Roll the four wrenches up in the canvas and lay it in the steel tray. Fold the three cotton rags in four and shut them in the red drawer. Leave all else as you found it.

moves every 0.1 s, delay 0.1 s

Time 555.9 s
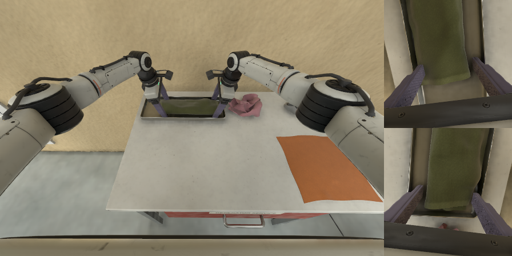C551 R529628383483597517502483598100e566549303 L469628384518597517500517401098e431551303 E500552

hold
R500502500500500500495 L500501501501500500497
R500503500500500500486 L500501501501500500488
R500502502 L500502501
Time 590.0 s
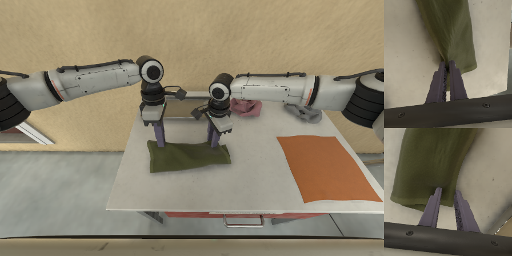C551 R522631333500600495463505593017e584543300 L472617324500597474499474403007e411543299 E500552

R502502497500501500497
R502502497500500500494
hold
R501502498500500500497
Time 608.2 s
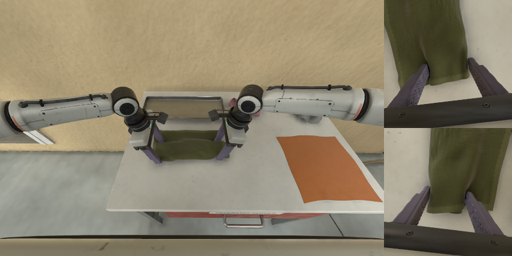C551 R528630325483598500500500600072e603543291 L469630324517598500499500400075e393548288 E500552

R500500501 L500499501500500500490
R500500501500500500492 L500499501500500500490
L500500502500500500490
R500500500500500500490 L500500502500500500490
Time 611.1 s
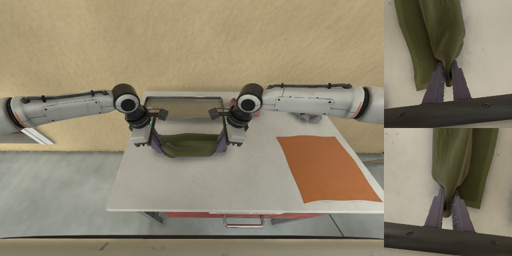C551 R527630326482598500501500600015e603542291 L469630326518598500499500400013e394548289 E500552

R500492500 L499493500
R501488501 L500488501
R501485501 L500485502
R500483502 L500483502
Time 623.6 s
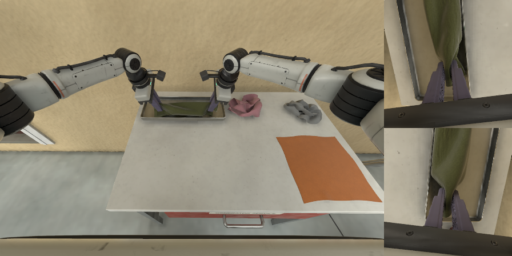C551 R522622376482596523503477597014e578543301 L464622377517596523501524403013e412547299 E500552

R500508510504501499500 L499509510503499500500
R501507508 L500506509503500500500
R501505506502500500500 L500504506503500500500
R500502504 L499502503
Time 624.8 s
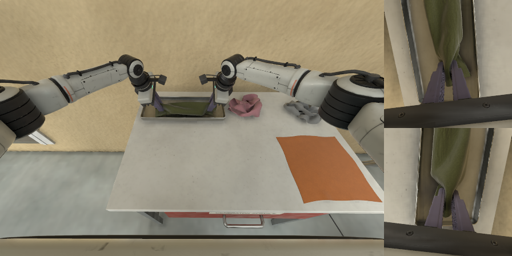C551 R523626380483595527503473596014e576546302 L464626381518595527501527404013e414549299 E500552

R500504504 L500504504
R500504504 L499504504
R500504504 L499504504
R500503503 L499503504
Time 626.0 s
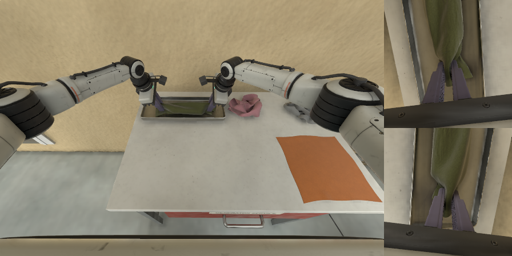C551 R523628383483595527503473596024e573548302 L464628383518595527501527404021e417551300 E500552

R499497499500500500528 L500498500500500500531
R499494499 L501494499
R500491498500500500505 L500490498500500500505
R500487497499500500500 L500487498e495491501
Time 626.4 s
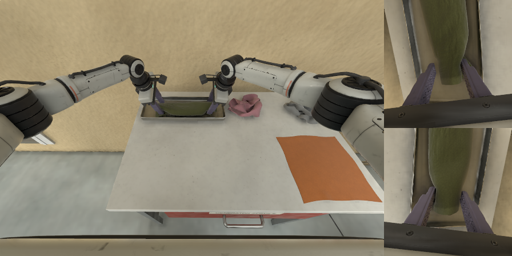C551 R523626382483595527503473596057e574546302 L464626383518595527501527404057e416550300 E500552

R500486497499500500503e503489501 L500485497499500500503e495490501
R500486496498500500500 L500486496498500500500e497490501
R500486495 L500486495498500500500
R500487494498500500500 L500487494498500500500
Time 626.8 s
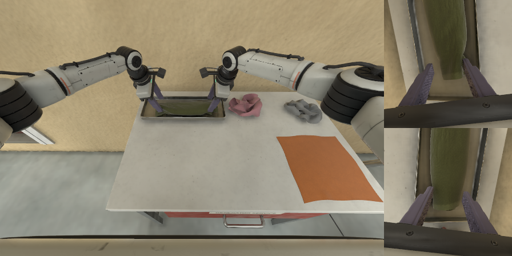C551 R523620381483595525503475597060e575542302 L464620381517595526501526403060e415545300 E500552

R499486494498499500500 L501487493498500500500
R500487493497499500500 L500487492497501500500
R500488492 L500488492
R500489492498500500500 L500489492498500500500
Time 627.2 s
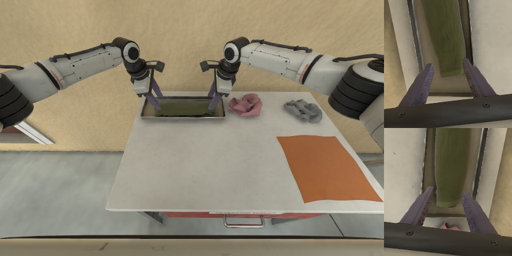C551 R523613377483596522503478597060e578539302 L464613378517596522501522403060e412542300 E500552

R500489491497500500500 L500489491497500500500
R500490491497500500500 L500489491497500500500
R500490490497500500497 L500490490497500500497
R500490489497500500500 L500491489497501500500
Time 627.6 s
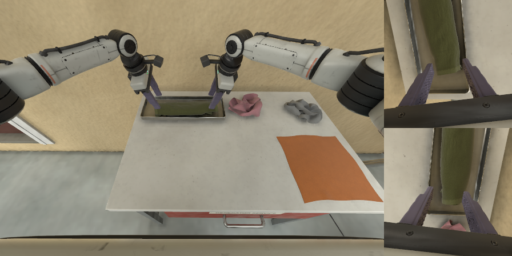C551 R523609374483597519503481598060e579537302 L464609374517597519501519402060e411540299 E500552

R500491489498500500496 L500491489497501500496
R499492489498500500500 L500492490498500500500
R500493491498499500500 L500493491498500500500
R500495493498499500500e502494500 L499495492498500500500
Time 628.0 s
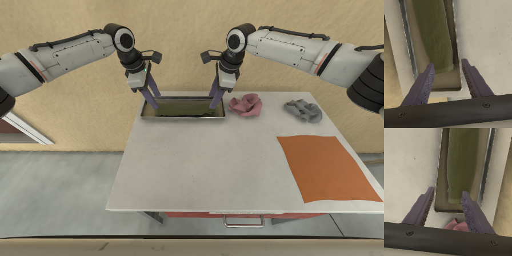C551 R523605369483597515502485599056e583534301 L464605369517597515500515401056e408538298 E500552

R500497495 L500497495
hold
hold
hold
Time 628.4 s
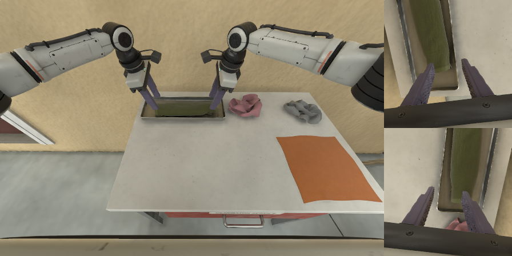C551 R523605367483597514502486599056e583534301 L464605368517597514500514401056e407538298 E500552

hold
R502497500500500499500 L498497494499500501497
R506493501501501498500 L495493488499500502495
R510489502502501498500 L492489482499500502500
R514487502502500497500 L490487477498500502500
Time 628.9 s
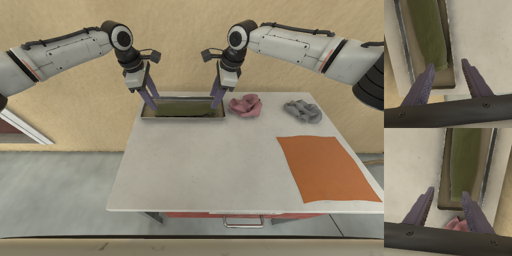C551 R524603368484598515502485599056e584532300 L462603364516598513500513401055e404536296 E500552

R517486503502500497500 L489486473497500503497
R519486504503500497500 L489486470496500504494
R521487504503501496500 L489487469496500504500
R521489504502501496500 L490488469496500503500e486490490
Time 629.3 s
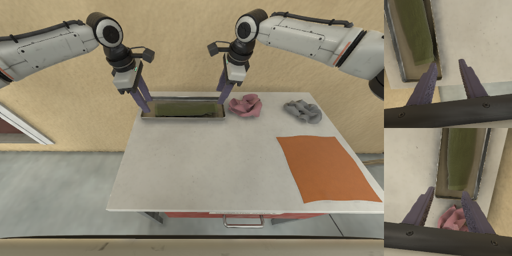C551 R532597369489597519502481598056e589528299 L458597352511599509500510400045e397533292 E500552

R522491504502500496500e509491495 L489491468496500503500e485490489
R524491505502500497503 L489492467497500504497
R525492505501501497500 L490492467497500504500
R526493504501501496500 L490492468497500503500
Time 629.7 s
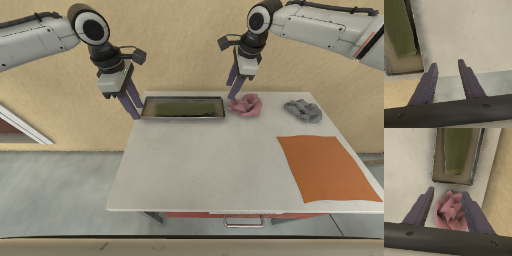C551 R542592371494597522502478597056e593525297 L453592338506600506500506400042e390529287 E500552

R526494505501500496500 L491494469496500503500
R525495505501500497500 L492496471496501503500
R520497504501500498500 L494497477
R515498503 L495498483498500502500
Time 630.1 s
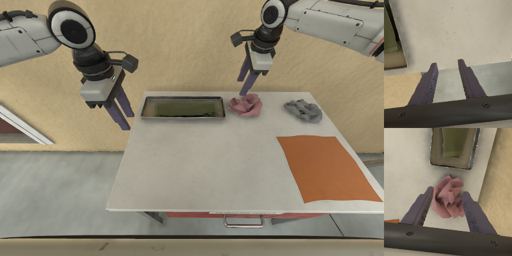C551 R553590373499597524501476597059e596524295 L449590325501600501499501400042e385528282 E500552

R507499501501501499500 L497499490
hold
hold
hold
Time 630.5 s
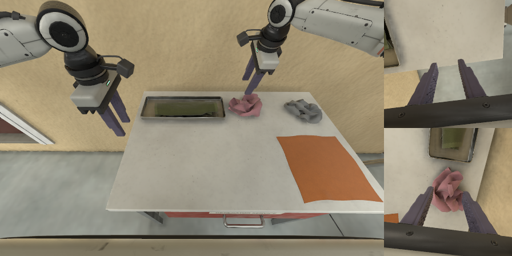C551 R556589373500597525501475597059e597524294 L448589322500600500499500400042e385528282 E500552

R503506502500500500497
R505512504500500500489
R507519506
R508525507500499500491e498510503
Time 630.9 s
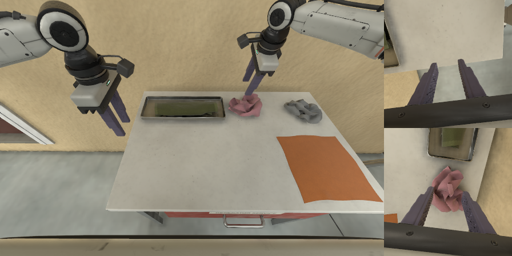C551 R557593374500597525501475597048e597527295 L448589322500600500499500400042e385528282 E500552

R508528508e496511504
R507530509500500500497e495513503
R505529508
R503527507
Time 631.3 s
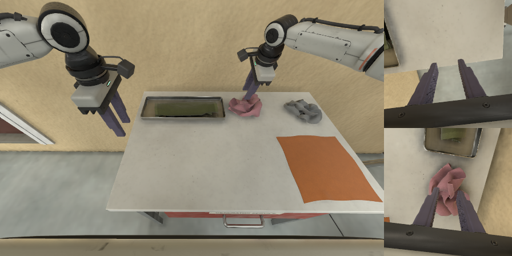C551 R560605378500597524501476597036e595533296 L448589322500600500499500400042e385528282 E500552

R502521506
R501515504
R501508502
R501503501500500500497
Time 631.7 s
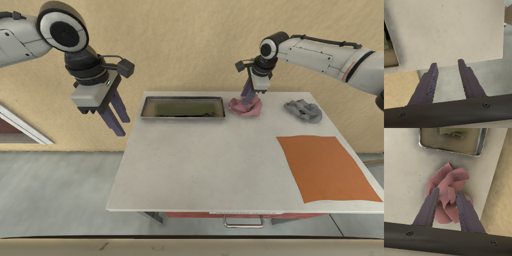C551 R561614380500597524501476597036e593536297 L448589322500600500499500400042e385528282 E500552

hold
hold
hold
hold
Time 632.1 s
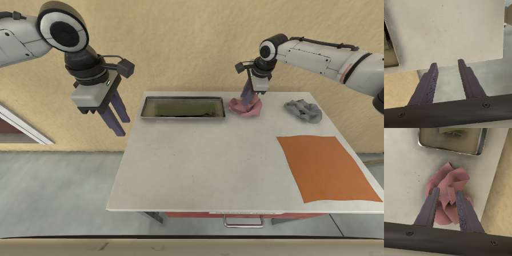C551 R561614380500597524501476597033e593537297 L448589322500600500499500400042e385528282 E500552

hold
R500500501500497499500
R500501502500494498500
R500503503500491498500
R501505504500489497500
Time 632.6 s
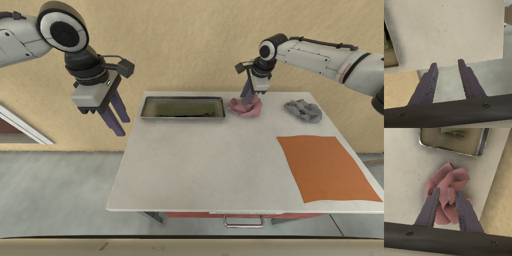C551 R561614381500597524494476597033e592537297 L448589322500600500499500400042e385528282 E500552

R500507505500488497500
R500509505501489497500
R500511504501493498500
R501512504
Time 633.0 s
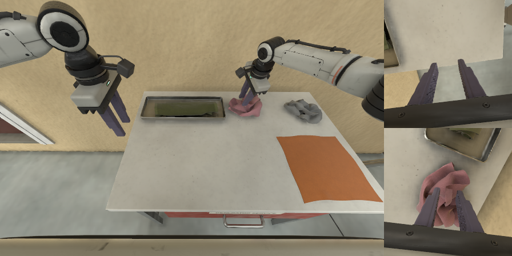C551 R562618383500597524477476594033e590540298 L448589322500600500499500400042e385528282 E500552

R500511503
R499509502
R500505501
hold
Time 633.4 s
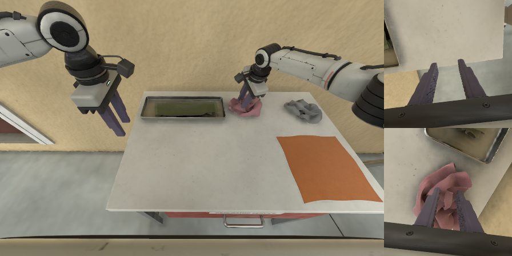C551 R562622384500597524476476594033e588542299 L448589322500600500499500400042e385528282 E500552

hold
R500500500500500500490
R500500500500500500490
R500500500500500500490
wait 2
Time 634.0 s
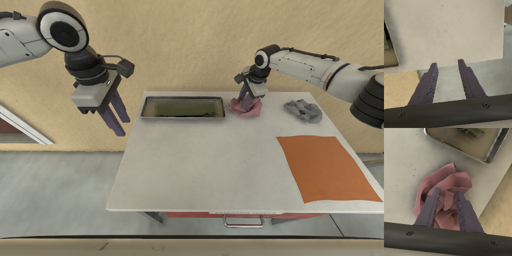C551 R562622384500597525476476594028e588542299 L448589322500600500499500400042e385528282 E500552

hold
R500500500500500500490
R500500500500500500490
R500500500500500500490
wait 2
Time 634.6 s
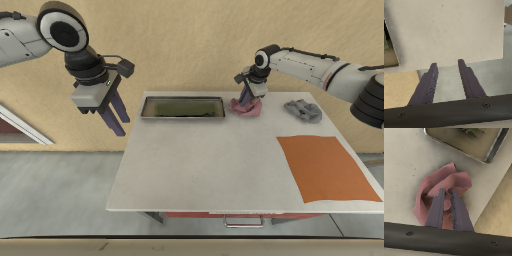C551 R562622384500597525476476594013e588542299 L448589322500600500499500400042e385528282 E500552

hold
R500500500500500500494
hold
R499500500500500500503
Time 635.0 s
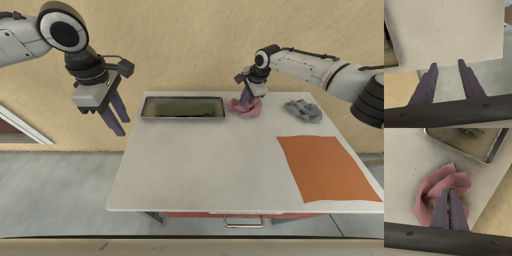C551 R562622384500597525476476594005e588542299 L448589322500600500499500400042e385528282 E500552

hold
R500500500500500500495
hold
hold
hold
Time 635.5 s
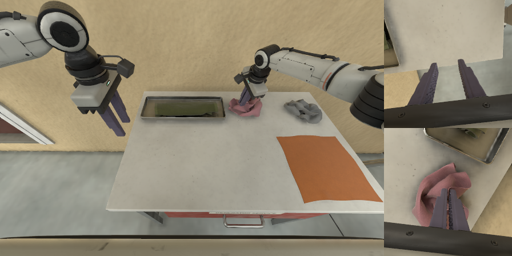C551 R562622384500597525476476594005e588542299 L448589322500600500499500400042e385528282 E500552

hold
hold
R501492500
R502484500501500500500e506488499
R503476499502500500500
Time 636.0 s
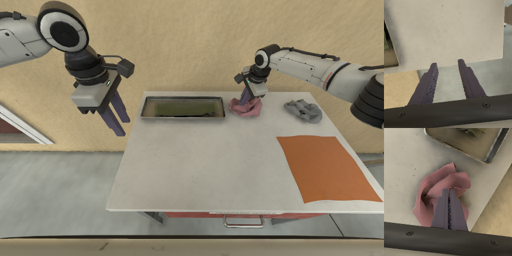C551 R562620384500597525476476594002e589540298 L448589322500600500499500400042e385528282 E500552

R504471498502500501500
R505467496503501502500
R505464495505501503500
R505463493506502504500
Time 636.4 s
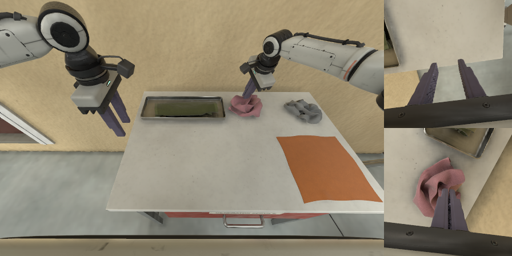C551 R564607383499596530478471593002e598533294 L448589322500600500499500400042e385528282 E500552

R505463491506502504500e526482483
R505464488506502504500
R503465487505502505500
R500466487505502506500
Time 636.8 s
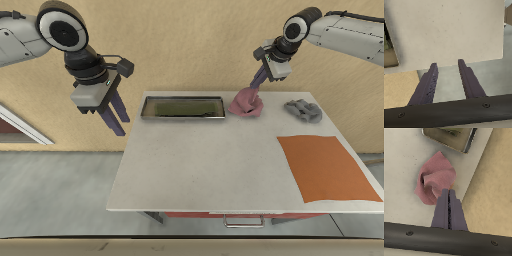C551 R566590378494592539483461590002e609526286 L448589322500600500499500400042e385528282 E500552

R498468486505502506500
R495468484506502506500
R492469482506501507500
R490470481505501508500
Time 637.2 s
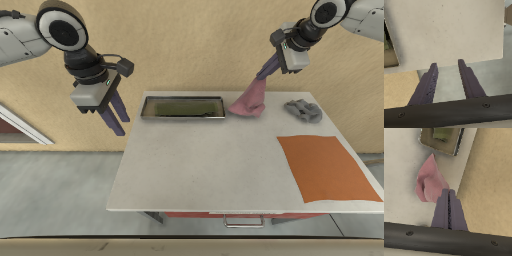C551 R564576372488587547489451587002e618523278 L448589322500600500499500400042e385528282 E500552

R488471480505501508500e514492482
R486473479505501507500
R486476480504501506500
R489482484503501505500
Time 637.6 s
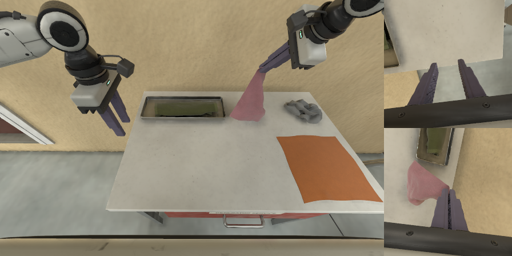C551 R559564363479581555497444583002e623521271 L448589322500600500499500400042e385528282 E500552

R492487488502501504500
R495493493
R498498498
hold
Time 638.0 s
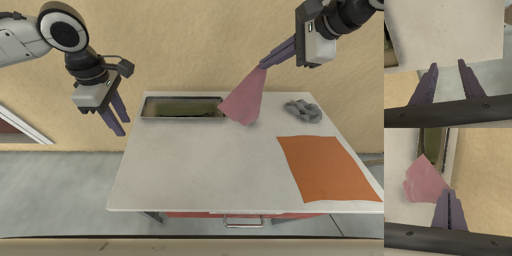C551 R556559358476579557500441581002e624521269 L448589322500600500499500400042e385528282 E500552

hold
hold
hold
hold
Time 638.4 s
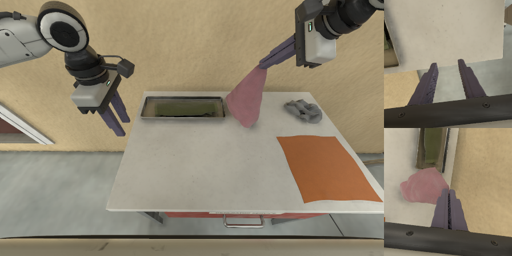C551 R556559358476579557500442581002e624521269 L448589322500600500499500400042e385528282 E500552

hold
hold
hold
hold
